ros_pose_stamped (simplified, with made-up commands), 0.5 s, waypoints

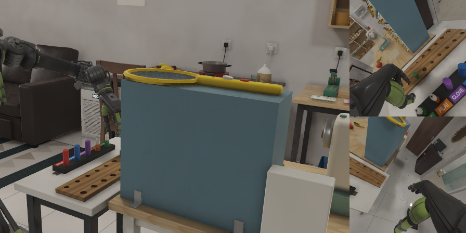R 482 -123 288, 0 0 -100, 100 0 0, 96, tips 15 -12 123, 21 106 124, 4 106 125, -13 107 122, -28 104 102. L 517 315 100, 4 -1 -100, -100 5 -4, 20, tips 15 -22 124, 15 -71 125, 6 -43 73, -10 -41 62, -22 -40 56. Base. Camera 1472 -646 538, -55 79 -27, 81 58 4
right_pose: {position: {x: 0.4822, y: -0.1233, z: 0.2877}, orientation: {x: -0.707, y: -0.707, z: 0.001, w: 0.000}}
right_gripper: {position: 0.0960}
right_thumb: {thumb_x: 0.0149, thumb_y: -0.0120, thumb_z: 0.1231}
right_index: {index_x: 0.0211, index_y: 0.1057, index_z: 0.1242}
right_middle: {middle_x: 0.0039, middle_y: 0.1063, middle_z: 0.1253}
right_ring: {ring_x: -0.0126, ring_y: 0.1067, ring_z: 0.1216}
right_little: {little_x: -0.0282, little_y: 0.1044, little_z: 0.1022}
left_pose: {position: {x: 0.5172, y: 0.3147, z: 0.1000}, orientation: {x: -0.690, y: 0.723, z: -0.016, w: 0.010}}
left_gripper: {position: 0.0199}
left_thumb: {thumb_x: 0.0150, thumb_y: -0.0223, thumb_z: 0.1241}
left_index: {index_x: 0.0151, index_y: -0.0710, index_z: 0.1254}
left_middle: {middle_x: 0.0064, middle_y: -0.0433, middle_z: 0.0733}
left_ring: {ring_x: -0.0099, ring_y: -0.0408, ring_z: 0.0622}
left_little: {little_x: -0.0217, little_y: -0.0396, little_z: 0.0561}
base: {forward: 0.0000, left: 0.0000, turn_left: 0.000}

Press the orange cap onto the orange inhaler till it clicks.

right_pose: {position: {x: 0.4823, y: -0.1233, z: 0.2875}, orientation: {x: -0.707, y: -0.707, z: 0.001, w: 0.001}}
left_pose: {position: {x: 0.5586, y: 0.4322, z: 0.0699}, orientation: {x: -0.690, y: 0.723, z: -0.016, w: 0.008}}
left_gripper: {position: 0.0196}
left_thumb: {thumb_x: 0.0151, thumb_y: -0.0218, thumb_z: 0.1238}
left_index: {index_x: 0.0151, index_y: -0.0706, index_z: 0.1252}
left_middle: {middle_x: 0.0067, middle_y: -0.0435, middle_z: 0.0741}
left_ring: {ring_x: -0.0099, ring_y: -0.0398, ring_z: 0.0655}
left_little: {little_x: -0.0209, little_y: -0.0386, little_z: 0.0601}
base: {forward: 0.0002, left: 0.0000, turn_left: 0.000}
